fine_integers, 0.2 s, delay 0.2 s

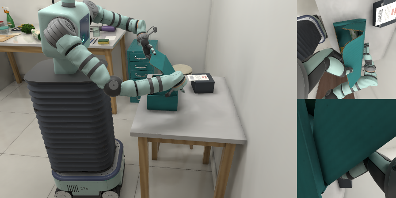R 600 -95 825, 45 38 -81, -26 92 28, 32, tips 12 17 105, 17 61 105, 3 61 105. L 454 -19 982, 50 -86 -9, 15 -2 99, 0, tips 14 -31 104, 17 -43 104, 5 -40 104. Base. Camera 445 -1207 1420, -2 86 -51, 100 1 -1
60007,-9452,82498,-2424,25687,4733,3157,1243,1695,10499,1742,6104,10535,345,6119,10480,45431,-1883,98176,15864,5281,3071,0,1353,-3101,10408,1729,-4280,10428,477,-3998,10436,0,0,0

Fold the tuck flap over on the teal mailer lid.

60027,-9461,82462,-2449,25677,4737,3192,1241,1707,10500,1769,6152,10541,356,6083,10477,45358,-1834,96531,15339,4321,4026,0,1286,-5895,9011,1612,-2764,9648,442,-3361,10088,2,-1,0
